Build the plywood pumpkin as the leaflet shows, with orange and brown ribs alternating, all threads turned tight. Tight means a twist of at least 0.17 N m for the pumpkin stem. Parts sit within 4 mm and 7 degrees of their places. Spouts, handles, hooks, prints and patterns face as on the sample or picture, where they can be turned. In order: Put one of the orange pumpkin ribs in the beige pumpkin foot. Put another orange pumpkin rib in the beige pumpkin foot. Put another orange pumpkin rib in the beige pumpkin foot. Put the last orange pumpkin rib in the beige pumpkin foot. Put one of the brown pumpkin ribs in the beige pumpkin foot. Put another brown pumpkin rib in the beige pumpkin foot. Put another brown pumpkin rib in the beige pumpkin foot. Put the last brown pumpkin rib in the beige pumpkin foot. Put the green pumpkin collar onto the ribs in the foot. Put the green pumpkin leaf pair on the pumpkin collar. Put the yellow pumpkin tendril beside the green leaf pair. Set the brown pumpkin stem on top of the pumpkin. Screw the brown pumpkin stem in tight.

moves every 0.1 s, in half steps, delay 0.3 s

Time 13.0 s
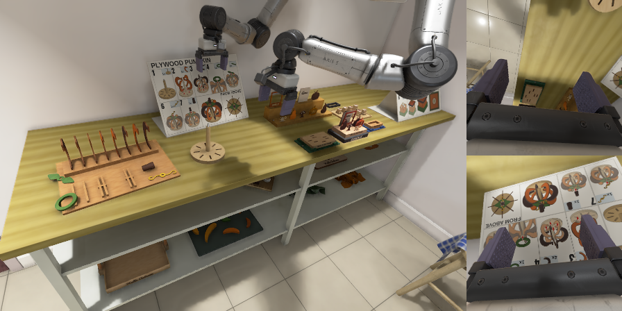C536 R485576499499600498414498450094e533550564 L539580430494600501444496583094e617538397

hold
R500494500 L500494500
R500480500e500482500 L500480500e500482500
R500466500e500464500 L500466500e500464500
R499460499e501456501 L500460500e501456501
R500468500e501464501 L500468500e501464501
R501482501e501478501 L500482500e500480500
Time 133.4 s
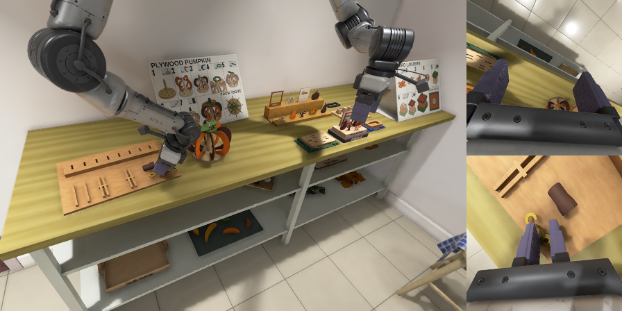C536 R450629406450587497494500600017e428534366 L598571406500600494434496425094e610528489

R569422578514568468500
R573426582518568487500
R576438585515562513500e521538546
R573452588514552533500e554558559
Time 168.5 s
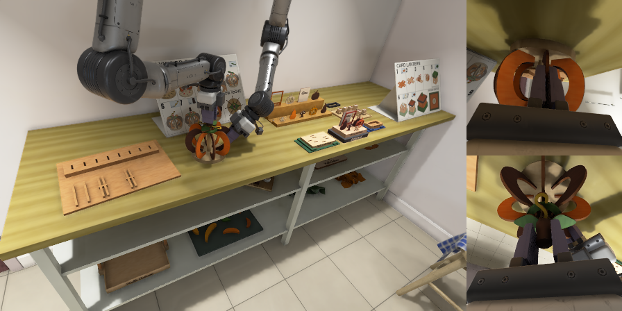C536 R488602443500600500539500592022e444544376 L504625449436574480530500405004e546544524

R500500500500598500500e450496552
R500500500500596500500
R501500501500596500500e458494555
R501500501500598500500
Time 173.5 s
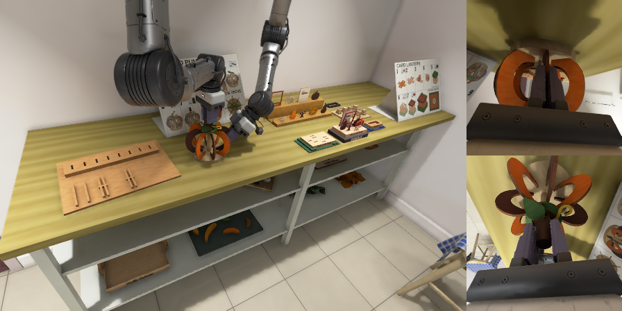C536 R488602443500600500443500582021e464541367 L504625449436574480530500405004e546544524

R501500501500598500500e435504538
R500500500500598500500
R500500500500598500500e440500544
R500500500500598500500
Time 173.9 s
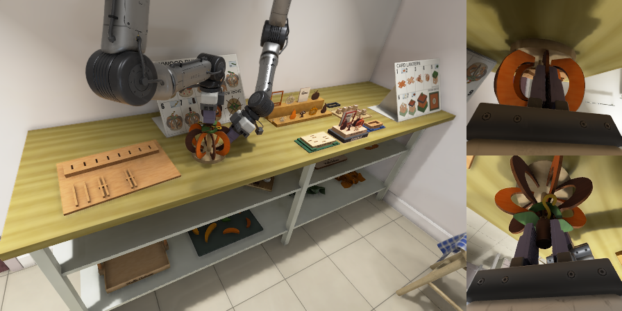C536 R488602443500600500511500599021e448543373 L504625448436574480530500405004e546544524

R501500501500598500500e447498549
R500500500500598500500
R500500500500598500500e451494553
R500500500500598500500
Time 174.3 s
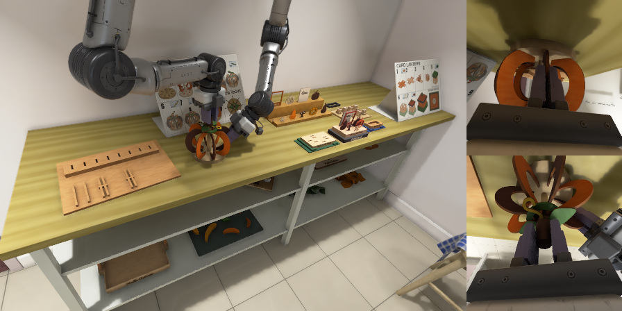C536 R488602443500600500575500566021e434544383 L504625449436574480530500405004e546544524

R500500500500598500500e458492558
R500500500500598500500
R500500500500584500500e470490553
R500500500500546500500
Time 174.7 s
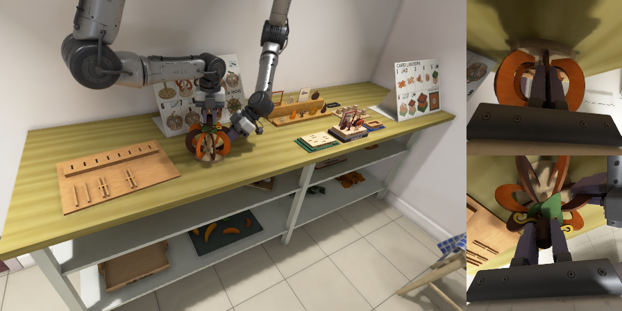C536 R488603443500600500600500508021e424542395 L504625449436574480530500405004e546544524

hold
hold
R500500500500500500514
hold
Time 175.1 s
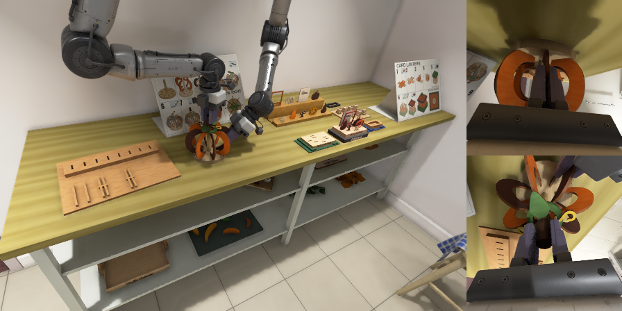C536 R488603443500600500584500445021e418540405 L504625449436574480530500405004e546544524

hold
hold
R500500500500496500500
R501500501500462500500
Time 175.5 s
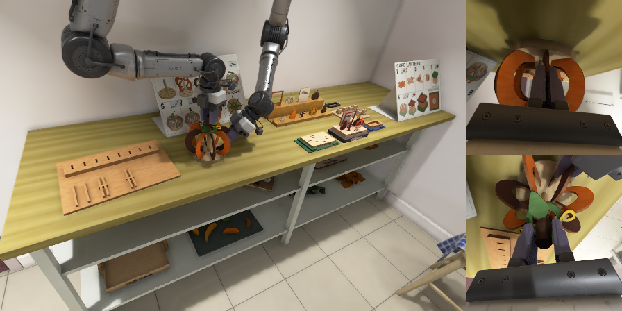C536 R488603443500600500583500445024e417540405 L504625449436574480530500405004e546544524

R501500501500418500500e532510443
R501500499500394500500
R500500497500386500500e550510427
R500500500500386500500
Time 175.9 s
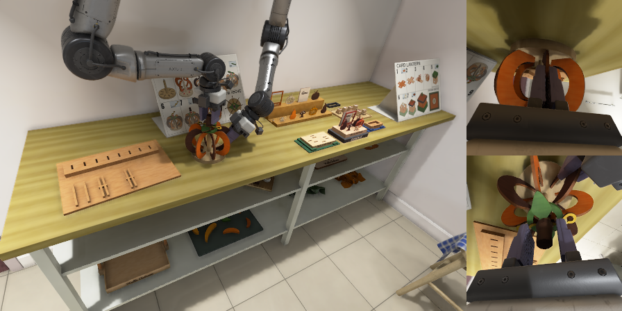C536 R488603443500600500592500462035e418541404 L504625449436574480530500405004e546544524

R500500497500388500500e556506434
R500500500501388501500
R500500500501388501500e566502442
R500500503501388501500
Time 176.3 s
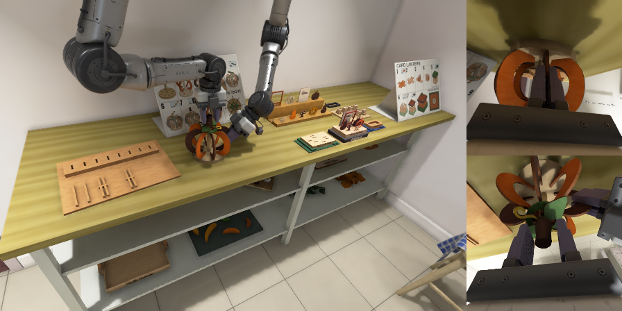C536 R488602443500600499590500543035e429543389 L504625449436574480530500404004e546544524

R500500500500388500500e574498451
R500500500500388500500
R501500499500388500500e584492458
R501500501501388501500
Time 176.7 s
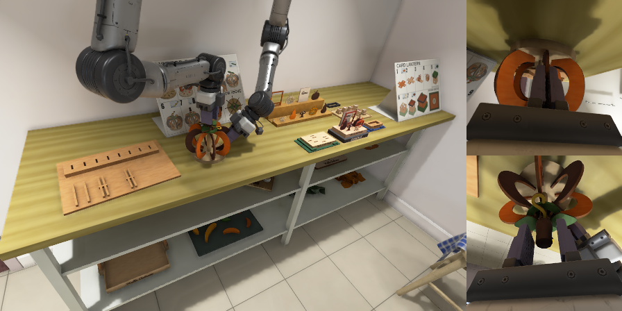C536 R488602443500600500528500596035e442544377 L504625449436574480530500405004e546544524

R501500499501390501500e592484470
R500500500500426500500
R500500500500470500500
hold
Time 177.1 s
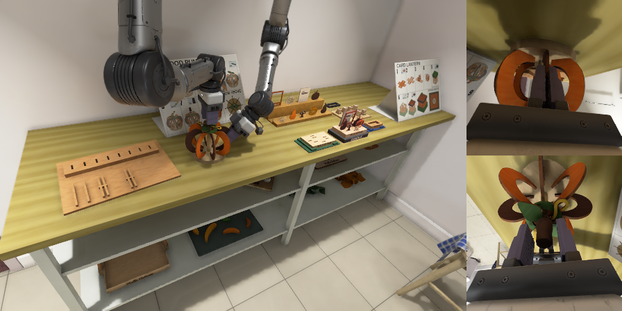C536 R488603443500600500448500585035e460542368 L504625449436574480530500405004e546544524

hold
R500500500500502500492
R500500500
hold
R500500500500500500492
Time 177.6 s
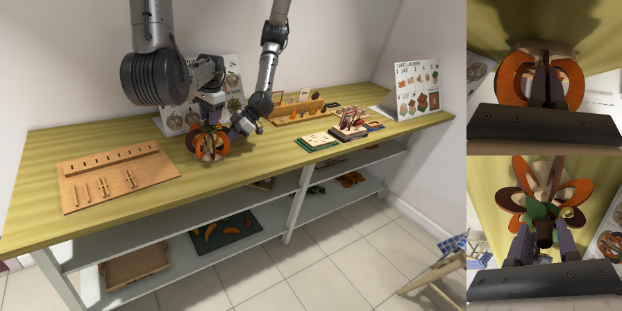C536 R488603443500600500429500571035e468540366 L504625449436574480530500405004e546544524

R500500500
R500500500500500500492
hold
R500500500500500500492
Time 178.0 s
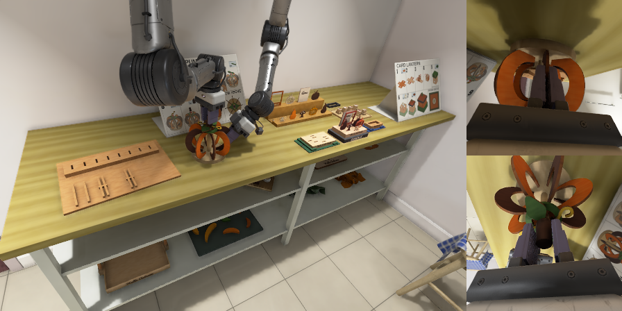C536 R488603443500600500430500571023e468540366 L504625449436574480530500405004e546544524

R500500500500502500500
R500500500500532500500
R501500501500572500500e441510516
R500500500500594500500
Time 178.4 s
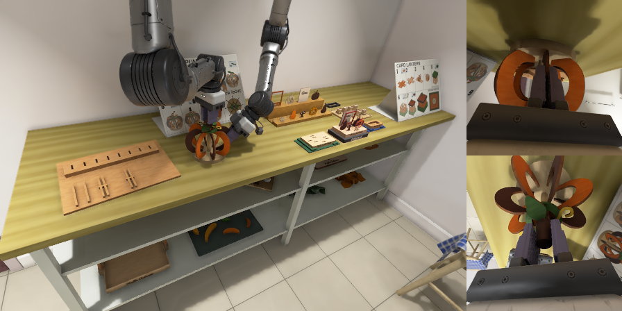C536 R488603443500600500430500571022e468540366 L504625449436574480530500405004e546544524

R500500500500598500500
R500500500500598500500e427508532
R500500500500598500500
R500500500500598500500e438504539
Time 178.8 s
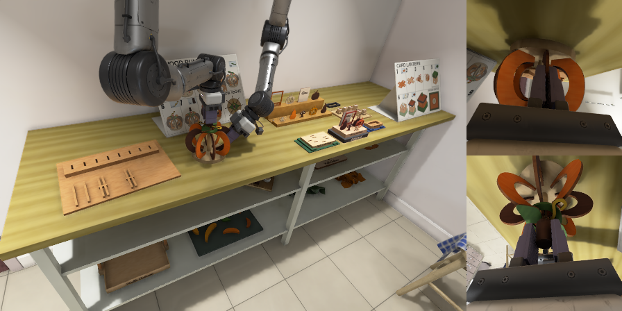C536 R488603443500600500476500597022e458542369 L504625449436574480530500405004e546544524

R500500500500598500500
R500500500500598500500
R501500501500598500500e446498547
R501500501500598500500
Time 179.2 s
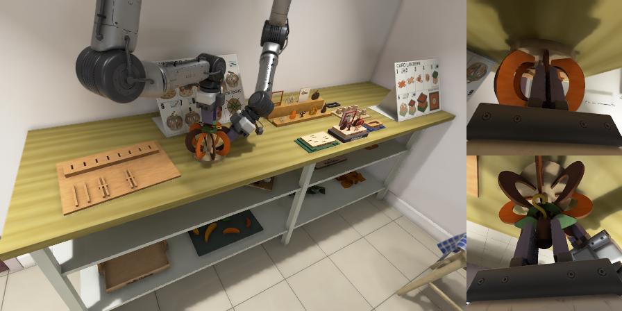C536 R488603443500600500547500588022e442544377 L504625449436574480530500405004e546544524

R501500499500598500500e451496550
R500500500500598500500
R500500500500598500500e457492556
R501500501500598500500
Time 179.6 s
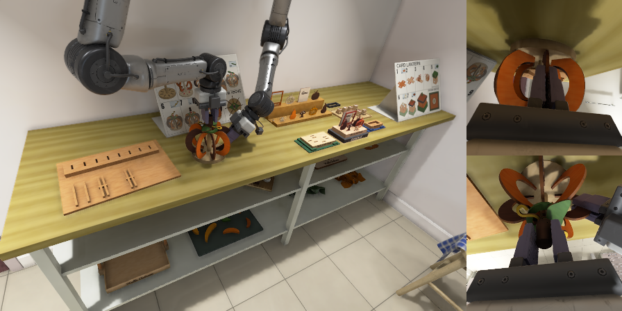C536 R488603443499600500594501534022e430543387 L504625449436574480530500405004e546544524

R500500500500596500500e465488559
R500500500500566500500
R500500500500526500500
hold
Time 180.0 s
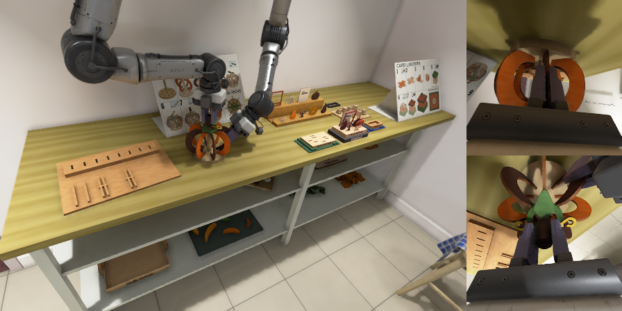C536 R488603443500600500593500463022e421542400 L504625449436574480530500405004e546544524

hold
R500500500500500500513
hold
hold
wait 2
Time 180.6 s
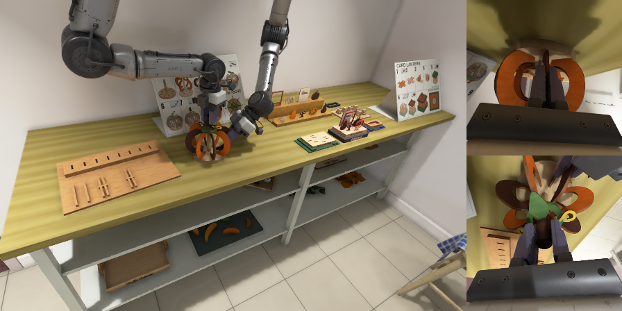C536 R488603443500600500583500445022e418540405 L504625449436574480530500405004e546544524

hold
R500500500500482500500
R500500500500440500500
R500500500500402500500e538512435
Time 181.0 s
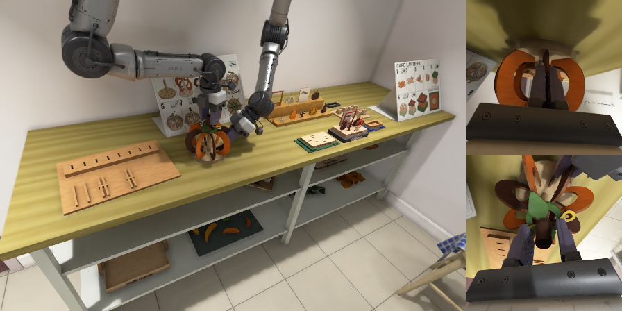C536 R488603443500600500583500445035e418540405 L504625449436574480530500405004e546544524

R501500499500388500500
R501500499500388500500e552510430
R499500501500388500500
R500500500500388500500e559506434
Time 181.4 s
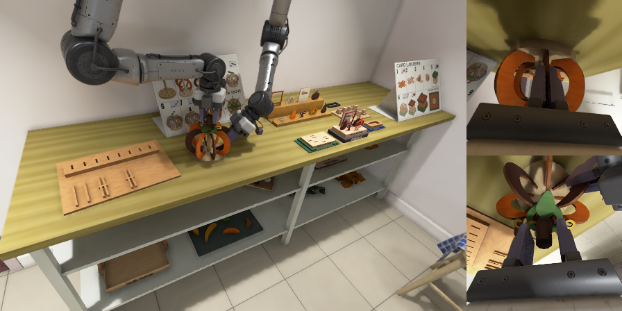C536 R488603443500600500600500492035e422542398 L504625449436574480530500405004e546544524

R500500500501388501500
R501500499501388501500e567500443
R500500500501388501500
R500500500500388500500e577496451
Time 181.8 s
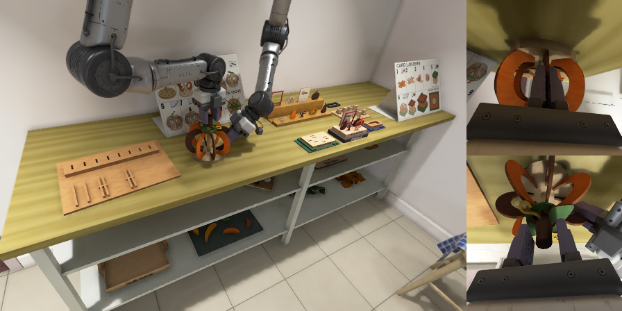C536 R488603443500600499573500569035e433544384 L504625449436574480530500405004e546544524

R501500501500388500500
R501500501500388500500e586490461
R500500500501388501500
R499500499501406501500
